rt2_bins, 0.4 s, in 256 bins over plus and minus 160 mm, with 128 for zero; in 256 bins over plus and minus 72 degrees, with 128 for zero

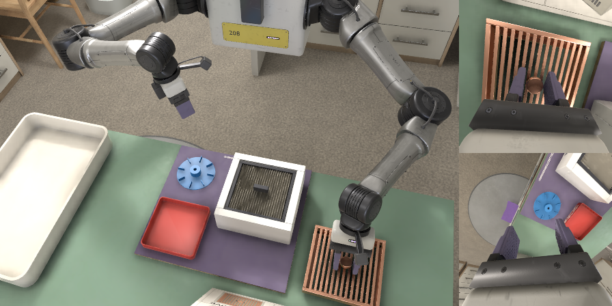R 423 -111 230, 2 22 -97, 76 64 16, 66. L 676 378 42, 50 1 -86, 1 -100 0, 35. Base. Camera 1107 296 1062, -54 -23 -81, -29 95 -8

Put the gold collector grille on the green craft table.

0 128 128 128 128 128 128 76 129 128 166 128 128 128 120 128 128 128
